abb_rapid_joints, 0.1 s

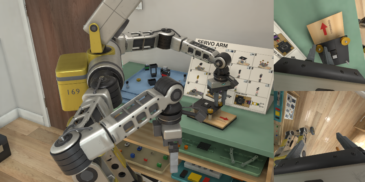R joints 97 110 -74 134 -76 108 -155, 219 -409 249, 0 0 -100, 0 -100 0, 110. L joints 84 25 -98 67 -91 78 -37, 546 155 69, 0 0 -100, -99 -17 0, 24. Torso joints 415. Base. Camera 90 -1194 876, 5 88 -46, 99 -9 -6
T_ROB_R: MoveAbsJ [97.4,110.1,-74.1,133.6,-75.6,108.2,-154.6], vmax, fine, tool0;
T_ROB_R: g_MoveTo 110.0;
T_ROB_L: MoveAbsJ [83.9,25.2,-97.8,67.4,-91.1,78.4,-37.5], vmax, fine, tool0;
T_ROB_L: g_MoveTo 23.7;
Set_torso [415.1];
Set_base [0.0,0.0,0.0];

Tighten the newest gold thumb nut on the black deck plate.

T_ROB_R: MoveAbsJ [97.4,110.2,-74.1,133.6,-75.6,108.2,-154.7], vmax, fine, tool0;
T_ROB_L: MoveAbsJ [83.7,25.2,-97.4,67.4,-91.0,78.3,-63.3], vmax, fine, tool0;
T_ROB_L: g_MoveTo 14.7;
